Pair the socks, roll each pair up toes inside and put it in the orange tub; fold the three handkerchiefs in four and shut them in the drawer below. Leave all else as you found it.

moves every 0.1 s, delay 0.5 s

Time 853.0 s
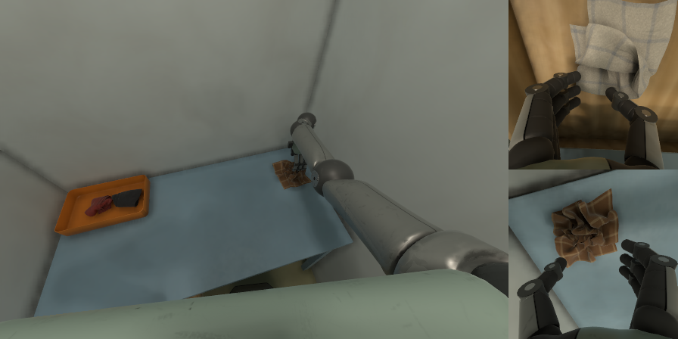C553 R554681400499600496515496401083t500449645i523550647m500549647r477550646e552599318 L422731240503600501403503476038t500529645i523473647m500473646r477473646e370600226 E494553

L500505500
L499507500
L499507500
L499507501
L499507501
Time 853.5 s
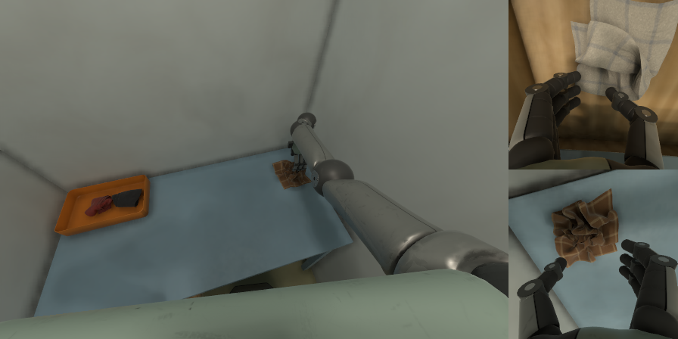C553 R554681400499600496515496401083t500449645i523550647m500549647r477550646e552599318 L422732240503600501404503472038t500529645i523473647m500473646r477473646e371600226 E494553

L499506500
L499504500
L500503500
hold
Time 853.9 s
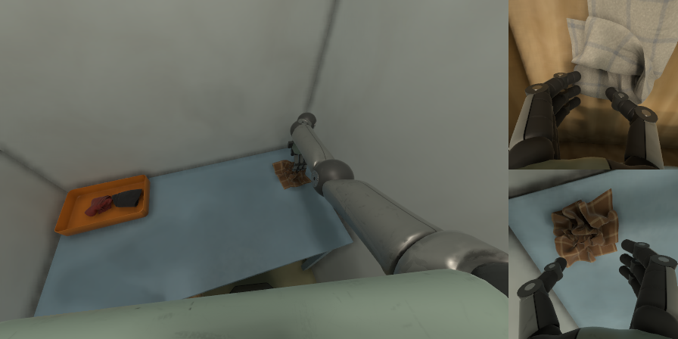C553 R554681400499600496515496401083t500449645i523550647m500549647r477550646e552599318 L421736240503600501404503472038t500529645i523473647m500473646r477473646e372602226 E494553

hold
hold
L501500499
L501502499
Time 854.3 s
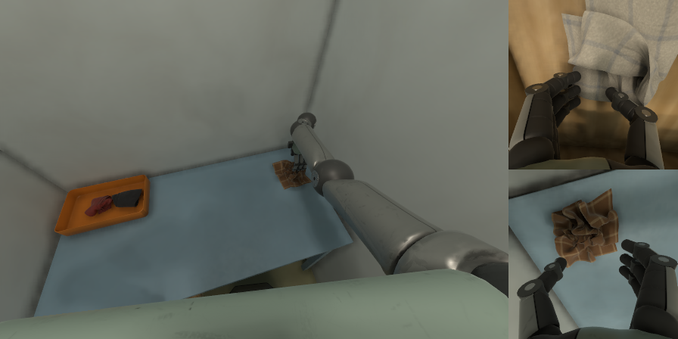C553 R554681400499600496515496401083t500449645i523550647m500549647r477550646e552599318 L421738241503600501404503472038t500529645i523473647m500473646r477473646e373604226 E494553

L501503499
L501502499
hold
hold
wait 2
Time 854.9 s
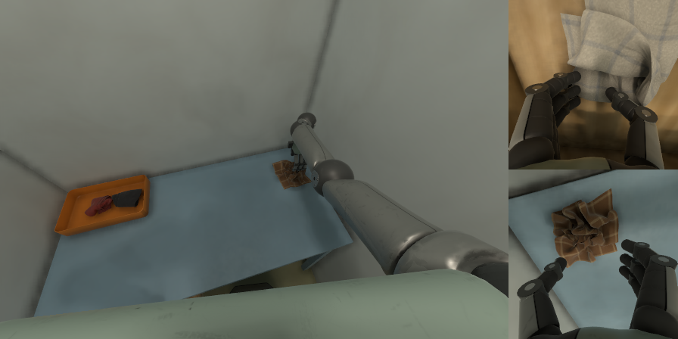C553 R554681400499600496515496401083t500449645i523550647m500549647r477550646e552599318 L420739241503600501404503472038t500528645i523473647m500473646r477473646e373604226 E494553

hold
L501501500t500495499i500502500m500502500r500502500
Lt500491498i500505499m500505499r500505499
Lt500488497i500506499m500506499r500506499
L501501499501500499500t500489498i500506499m500506499r500506499
Lt500492498i500505499m500505499r500505499
Lt500494498i500505499m500505499r500505499
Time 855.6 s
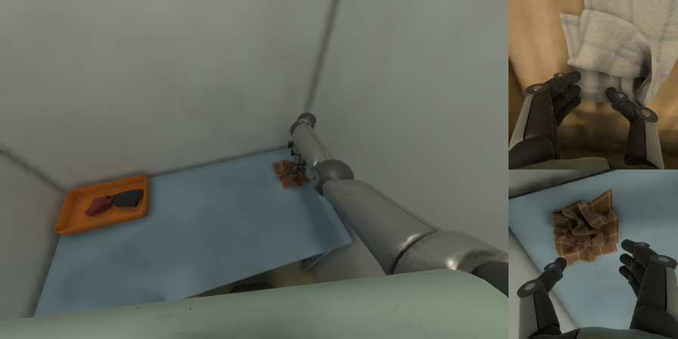C553 R554681400499600496515496401083t500449645i523550647m500549647r477550646e552599318 L420739241502600501404502472037t500528645i523473647m500473646r477473646e373605226 E494553

L501501499t500495499i500505500m500505500r500505500
L501501499500500499500i500505500m500504500r500504500
L500501499t500497500m500503500
Lt500496500i500504500m500503500r500503500
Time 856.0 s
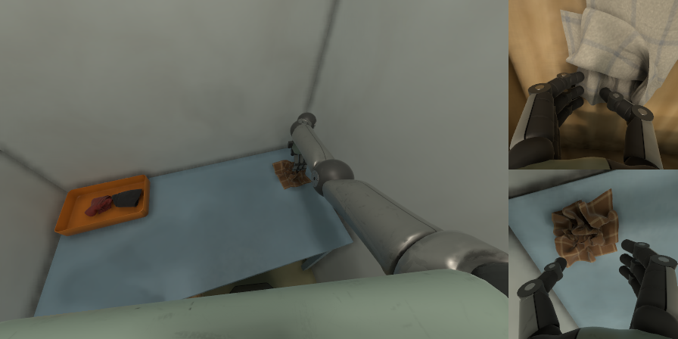C553 R554681400499600496515496401083t500449645i523550647m500549647r477550646e552599318 L421739241503600501404503472023t500519643i523478646m500478646r477478646e374605226 E494553

Lm500503500r500503500
L499502499501500500500t500497500i500503500m500503500
Lt500497500i500503500m500504500r500503500
L499501499500500500500t500497500i500503500
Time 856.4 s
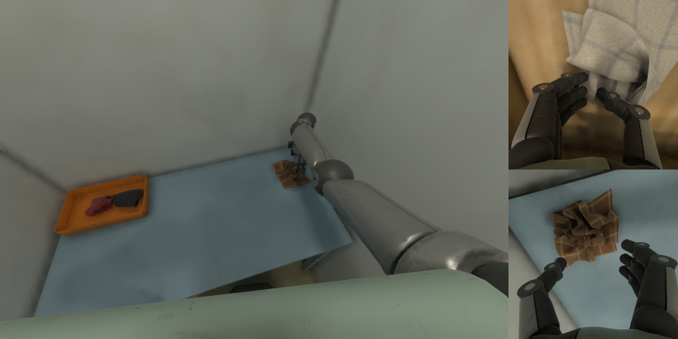C553 R554681400499600496515496401083t500449645i523550647m500549647r477550646e552599318 L421740241504600501404504472011t500513641i523484645m500484645r477484645e374605226 E494553

Lt500497499i500503500m500503500r500503499
L499502500500500499500t500497499i500503500m500503500r500503499
L499502499501500499500i500503500m500504500
Lt500497499m500503500
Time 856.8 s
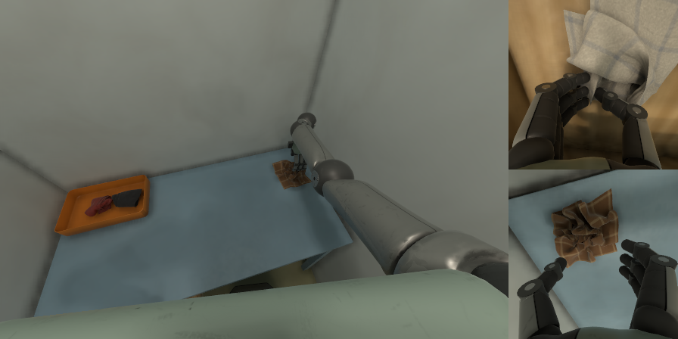C553 R554681400499600496515496401083t500449645i523550647m500549647r477550646e551599318 L421740241505600502404505472006t500510641i523487645m500486645r477487645e373605226 E494553

L499501499501500500500i500502500m500503500r500502500
hold
L500502499500500500500t500496499m500504499
Li500502500
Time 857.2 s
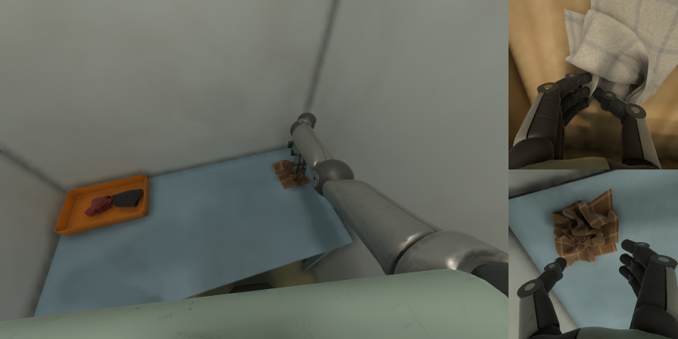C553 R554681400499600496515496401083t500449645i523550647m500549647r477550646e552599318 L421740241506600501404507472002t500508641i523489645m500488645r477489645e373604226 E494553

hold
Lr500502500
hold
Lt500496499i500502500
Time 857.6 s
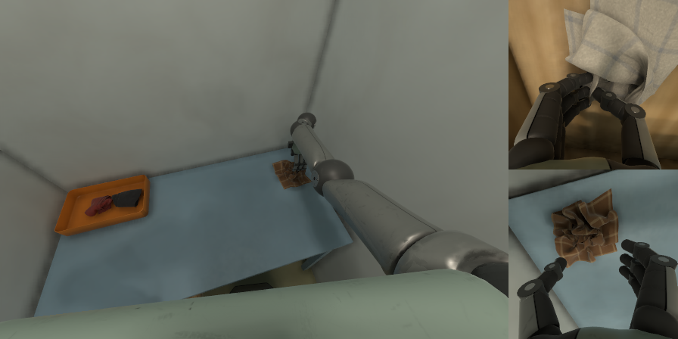C553 R554681400499600496515496401083t500449645i523550647m500549647r477550646e552599318 L421740241507600502404508472001t500508641i523491645m500489645r477491645e373604226 E494553

Lm500505499
hold
L500497499t500495498i500503499r500502499
L499493498500500501500
L499487497500500502500
L500479496499500504500
L500474497499500504500
L500471498499500504500
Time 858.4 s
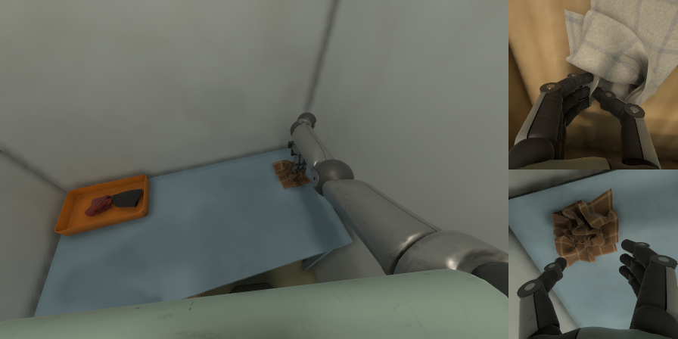C553 R554681400499600496515496401083t500449645i523550647m500549647r477550646e551599318 L421739241507600502404508472001t500507642i523491645m500488645r477492645e373604226 E494553

L500470498499501504500
L500470499499502504500
L499469500499502504500
L499468501500503503500
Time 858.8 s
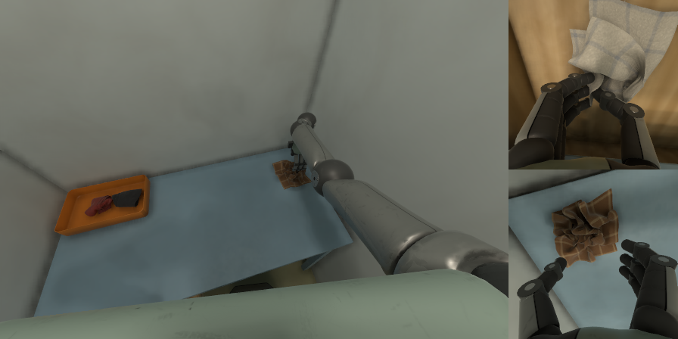C553 R554681400499600496515496401083t500449645i523550647m500549647r477550646e552599318 L420733240504600501404504472000t500507642i523493645m500489646r477492645e371600225 E494553

L500468501500503503500
L500468501499503504500
L500470501499503504500
L500472502499503504500
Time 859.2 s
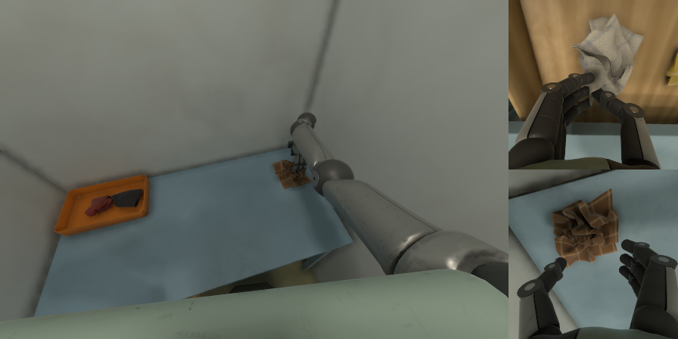C553 R554681400499600496515496401083t500449645i523550647m500549647r477550646e552599318 L420721240499600500404499474000t500507642i523493644m500489646r477492645e366593225 E494553

L500475504499504503500
L501478505500506502500
L502479509500508502500
L504481513500509502500
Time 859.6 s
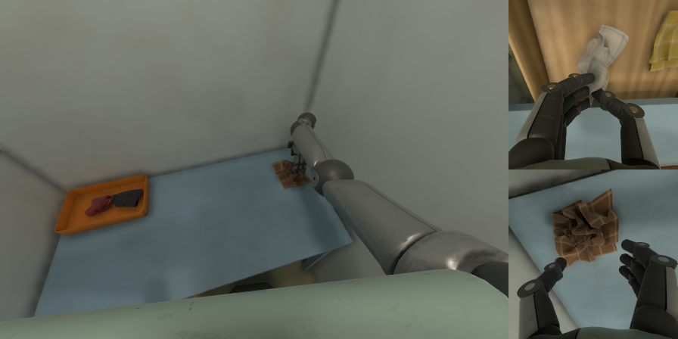C553 R554681400499600496515496401083t500449645i523550647m500549647r477550646e552599318 L419705240493600499403493478000t500507642i523493644m500489646r477492645e363585225 E494553

L505482517500509501500
L506482521500509501500
L506483524500509502500
L506484526500509502500
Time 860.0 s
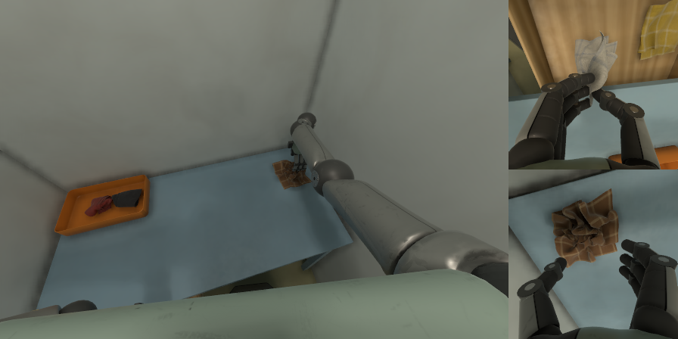C553 R554681400499600496515496401083t500449645i523550647m500549647r477550646e552599318 L419696242489599499402489484000t500507642i523493644m500489646r477492645e361579226 E494553

L506486524499508502500e510522529
L506489520499506502500e509515532
L505491517500505502500e507505534
L505492515500505501500e506495538
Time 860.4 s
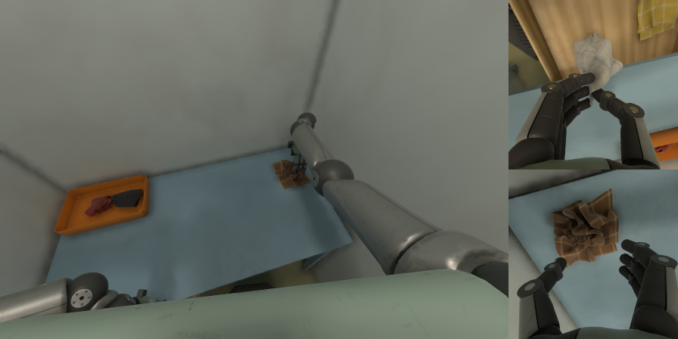C553 R554681400499600496515496401083t500449645i523550647m500549647r477550646e552599318 L421687252487599501401487500000t500507642i523493644m500489646r477492645e362582231 E494553

L506491516500506501500e506488545
L506490518500506501500e509485545
L507489520500506502500e510485545
L509488522500507502500e512483545
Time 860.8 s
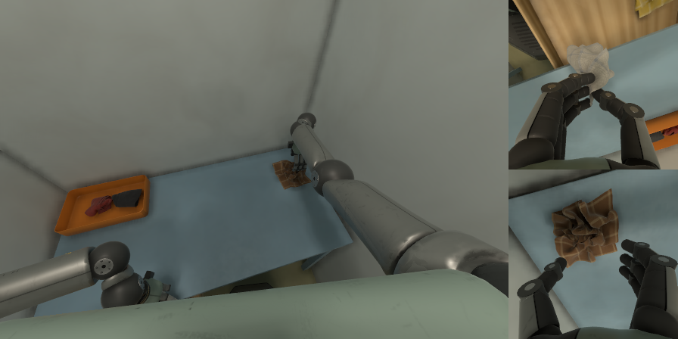C553 R554681400499600496515496401083t500449645i523550647m500549647r477550646e552599317 L423682261486599502401486510000t500507642i523493644m500489646r477492645e365590242 E494553

L510486523500508501500e515479542
L511485523500509501500e514479537
L511485522500509501500e514478533
L512485522500509501500e516475533
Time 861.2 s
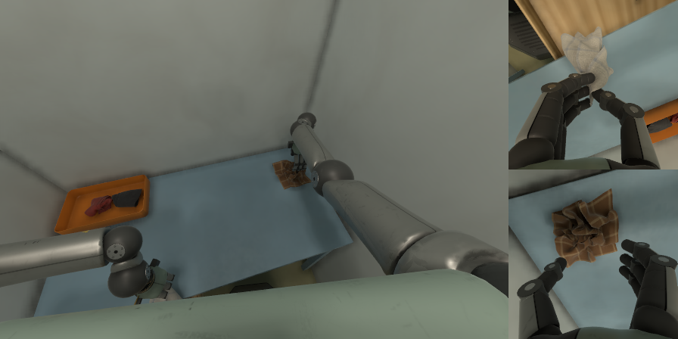C553 R554681400499600496515496401083t500449645i523550647m500549647r477550646e552599317 L425678269485599504403484518000t500507642i523493644m500489646r477492645e368585259 E494553

L513486520500509501500e515476530
L509491512500506500500e510483517
hold
hold
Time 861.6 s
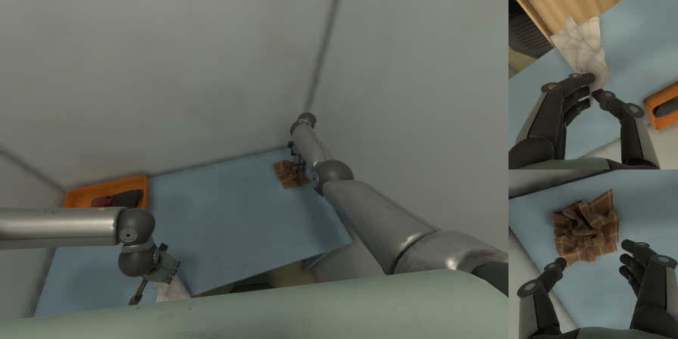C553 R554681400499600496515496401083t500449645i523550647m500549647r477550646e552599317 L429671280483598506407482531000t500507642i523493644m500489646r477492645e373577276 E494553

hold
hold
hold
hold
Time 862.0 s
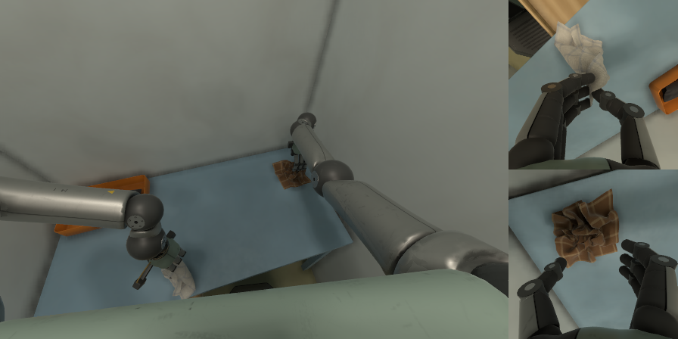C553 R554681400499600496515496401083t500449645i523550647m500549647r477550646e551599317 L432667287483598508411481541000t500507642i523493644m500489646r477492645e379568288 E494553

L508492509500504500500e510487512
L515486518500508500500e519473524
L517485522500509501500e523468527
L517485522500509501500e524468523
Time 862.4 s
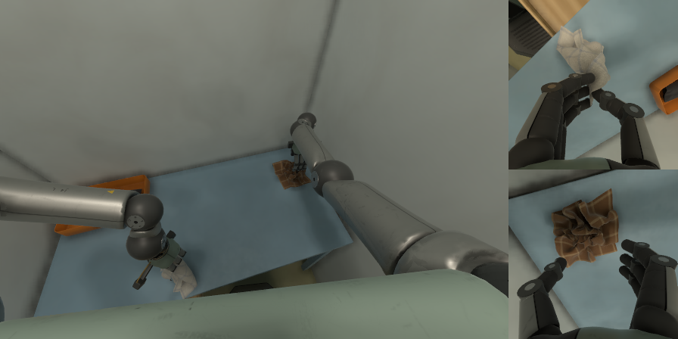C553 R554681400499600496515496401083t500449645i523550647m500549647r477550646e552599317 L433667287483598508411482541000t500507642i523493644m500489646r477492645e379568288 E494553

L517486521500509501500e520477518
L517487520501509500500e516485513
L517487520501509500500
L518487520500510500500e516483510
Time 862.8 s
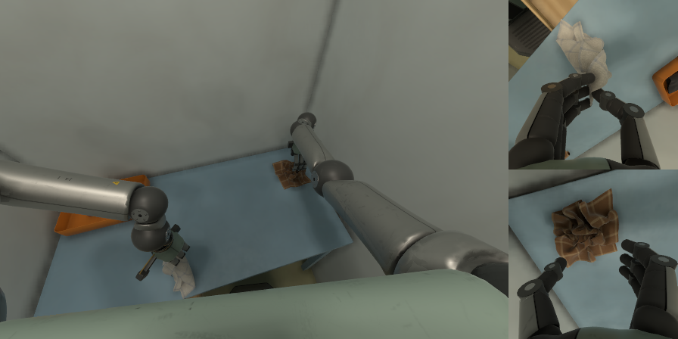C553 R554681400499600496515496401083t500449645i523550647m500549647r477550646e552599317 L437663293484598509414482548000t500507642i523493644m500489646r477492645e383562293 E494553

L518489521500510500500e521480511
L518490522501509501500e519483510
L518490521501509501500
L518490520500509500500
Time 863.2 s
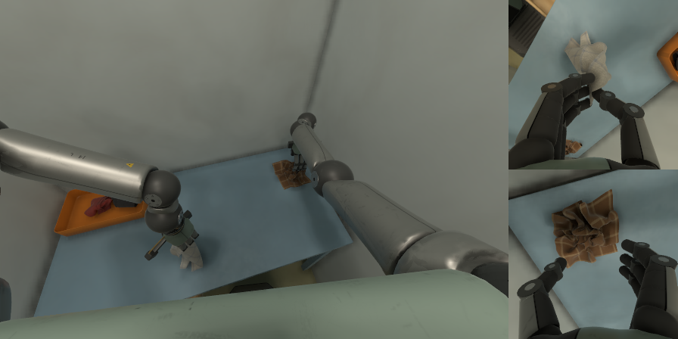C553 R554681400499600496515496401083t500449645i523550647m500549647r477550646e551599317 L442658301484598512421480557000t500507642i523493644m500489646r477492645e392551301 E494553

L516491521501508500500
L516492522501508500500
L517494520501508500500
L518493521502507500500
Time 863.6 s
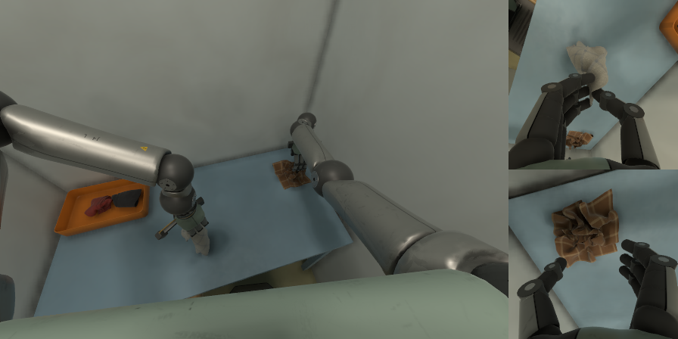C553 R554681400499600496515496401083t500449645i523550647m500549647r477550646e551599317 L451653313485598515431479570000t500507642i523493644m500489646r477493645e400544306 E494553

L518493521502507501500
L517493521502507501500
L517493521502507500500
L517494521501507500500r500502500e517496505
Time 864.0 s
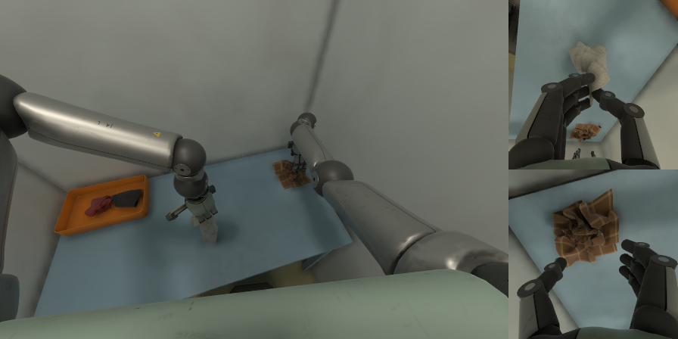C553 R554681400499600496515496401083t500449645i523550647m500549647r477550646e551599317 L459649323487598517441479578000t500507642i523493644m500488646r477493645e406541309 E494553

L517494521501507501500
L518494521502507501500
L519494521502507500500t500495498i500501500m500506498
L518494521502507500500
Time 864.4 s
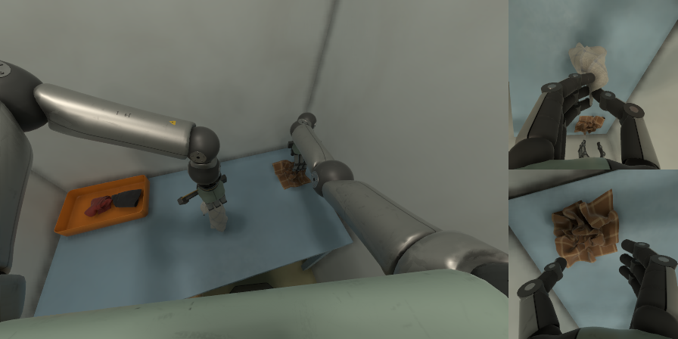C553 R554681400499600496515496401083t500449645i523550647m500549647r477550646e551599317 L465647331488597520449476583000t500507642i523493644m500488646r477493645e412540311 E494553

L518495521502507500500
L518496521502507501500i500501500
L518496521501507501500
L519496521501507500500e516507504
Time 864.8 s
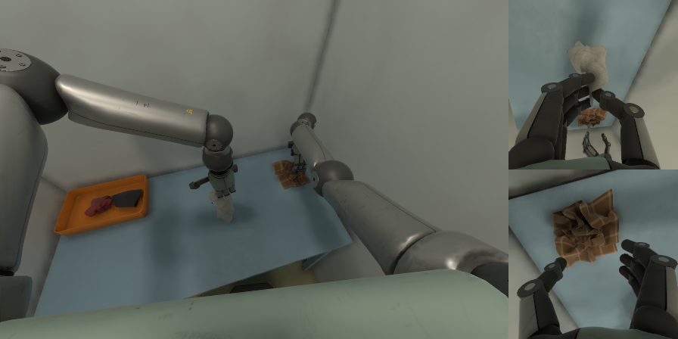C553 R554681400499600496515496401083t500449645i523550647m500549647r477550646e551599317 L474645343489597524459474588000t500507642i523493644m500488646r477493645e419538313 E494553

L519496521502507500500e515505503
L517497521502507500500
L516497519502507500500
L514498516502505501500
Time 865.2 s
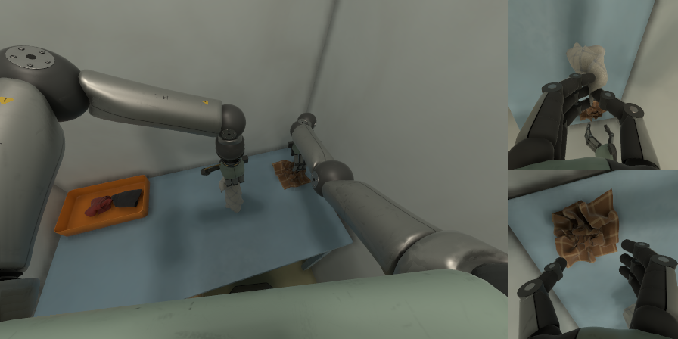C553 R554681400499600496515496401083t500449645i523550647m500549647r477550646e551599317 L482643353491596527469472591000t500506642i523494645m500488646r477493645e427538315 E494553

L511499512501504501500
L508499507501503500500
L503499503
hold
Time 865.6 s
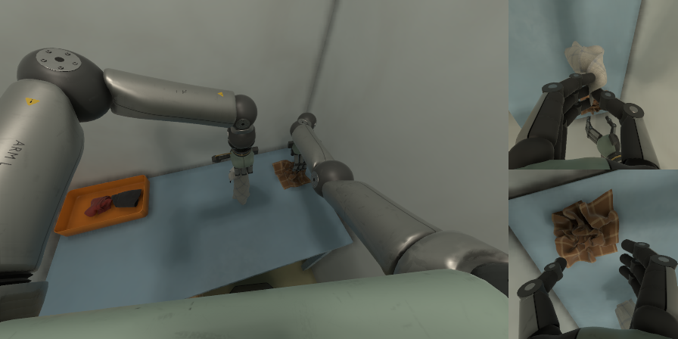C553 R554681400499600496515496401083t500449645i523550647m500549647r477550646e551599316 L491641363494595529479470593000t500506642i523494645m500488646r477493645e434539316 E494553

hold
L499499498
hold
hold
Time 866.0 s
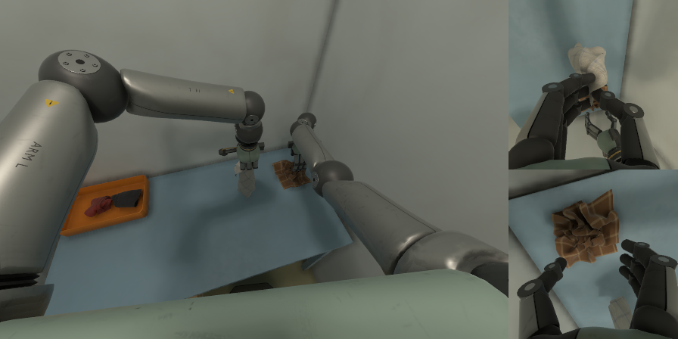C553 R554681400498600496515496401083t500449645i523550647m500549647r477550646e551599316 L495641368494595531485469594000t500506642i523494645m500488646r477493645e439540317 E494553

L499499498
L498499498
Lt500495498
hold
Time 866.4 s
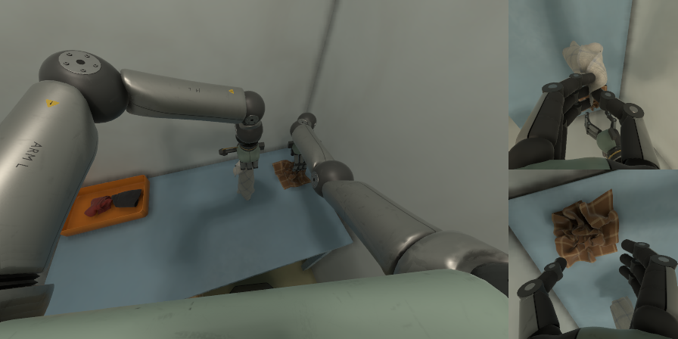C553 R554681400498600496515496401083t500449645i523550647m500549647r477550646e551599316 L495641368495595531485468594000t500506642i523494645m500488646r477493645e440540317 E494553

L499499498499500500500m500507498
Li500501500
Lr500502499
Lt500494498
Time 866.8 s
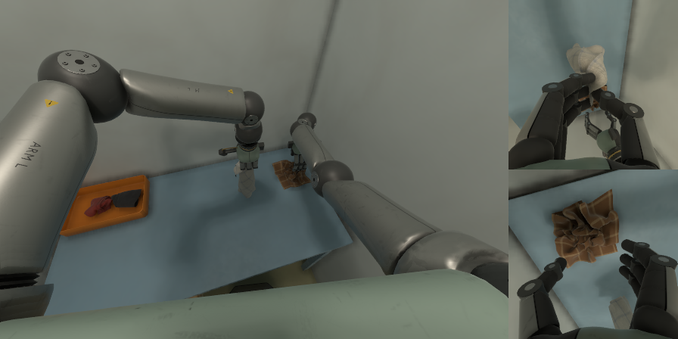C553 R554681400498600496515496401083t500449645i523550647m500549647r477550646e551599316 L495641368495595531485468594000t500506642i523494645m500488646r477493645e439540317 E494553

hold
Li500501500
Lm500508498
Li500502499
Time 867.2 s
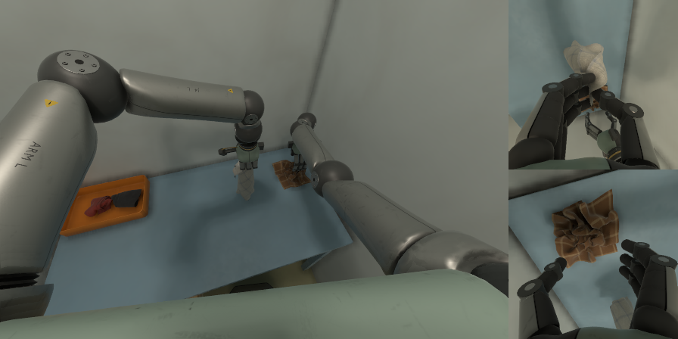C553 R554681400498600496515496401083t500449645i523550647m500549647r477550646e551599316 L495641368495595530485469594000t500506642i523494645m500488646r477493645e439540317 E494553

Lt500494497
Lr500502499
hold
Li500501500r500502500
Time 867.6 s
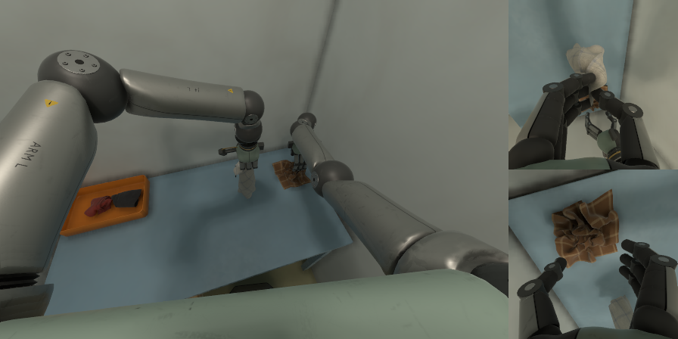C553 R554681400498600496515496401083t500449645i523550647m500549647r477550646e551599317 L495641368495595530485469594000t500506643i523494645m500488647r477494645e439540317 E494553

hold
hold
Lt500493497r500502499
hold
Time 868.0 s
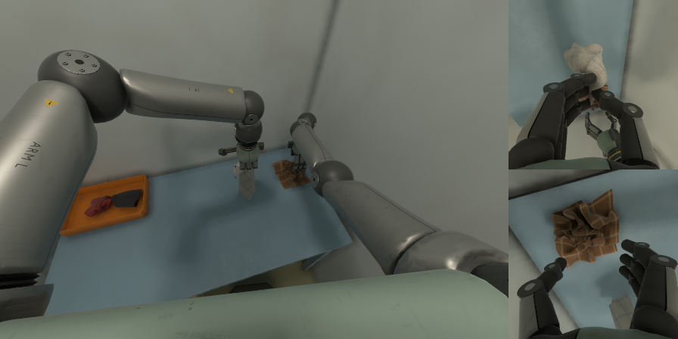C553 R554681400498600496515496401083t500449645i523550647m500549647r477550646e551599316 L495641368495595530485469594000t500506643i523496644m500488647r477494644e439540317 E494553

hold
Li500501500m500509497
Lr500502500
hold
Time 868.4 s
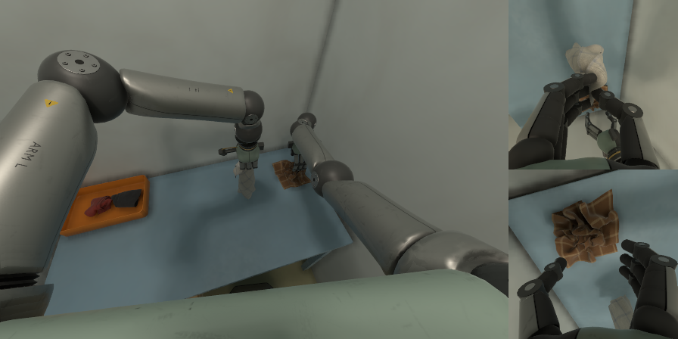C553 R554681400498600496515496401083t500449645i523550647m500549647r477550646e551599316 L495641368495595530485469594000t500506643i523496644m500488647r477494645e439540317 E494553

hold
Lr500503499
Lt500492497
hold
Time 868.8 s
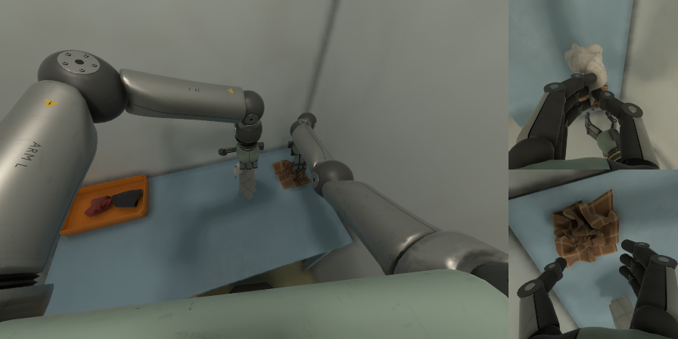C553 R554681400498600496515496401083t500449645i523550647m500549647r477550646e551599316 L495641368495595530485469594000t500506643i523496645m500488647r477495645e439540317 E494553

Li500501500
hold
Lt500492496i500502499m500510496
L500500503501500500500r500503499
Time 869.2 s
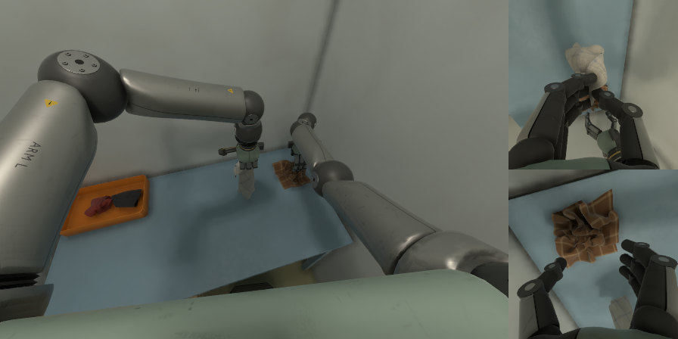C553 R554681400498600496515496401083t500449645i523550647m500549647r477550646e551599316 L495641368495595530485469594000t500506643i523496645m500488647r477495645e439540317 E494553

L501502509502500500500
L501505513503500500500i500501500
L502508517505500501500
L502511515506501501500
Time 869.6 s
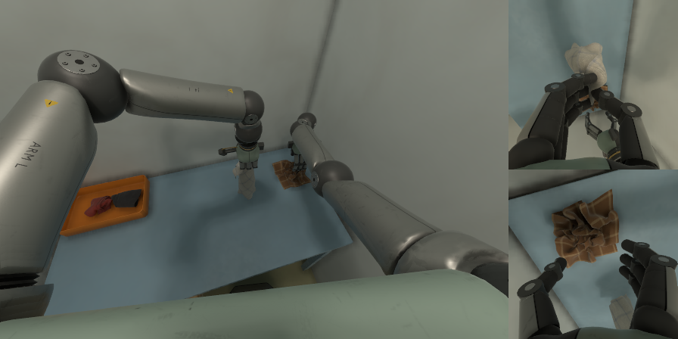C553 R554681400498600496515496401083t500449645i523550647m500549647r477550646e551599316 L495641368495595530485469594000t500506643i523496645m500488648r477495645e439540317 E494553

L501513509506501501500
L500514500505500500500
L501516492505500500500
L501519486505500501500
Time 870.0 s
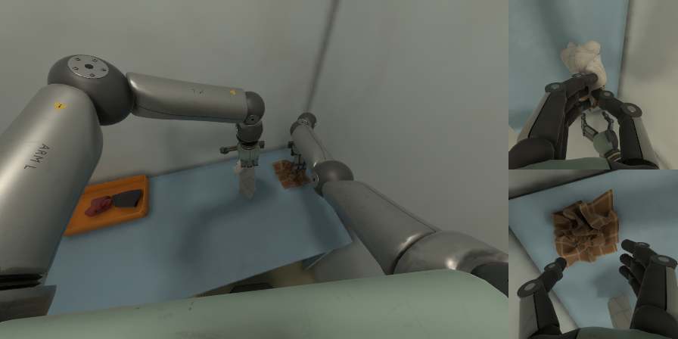C553 R554681400499600496515496401083t500449645i523550647m500549647r477550646e551599317 L495643373494594534485466593000t500506643i523497644m500488648r477495645e441541317 E494553

L502519483504500500500
L502519482504500500500
L501519483
L502517483502500500500
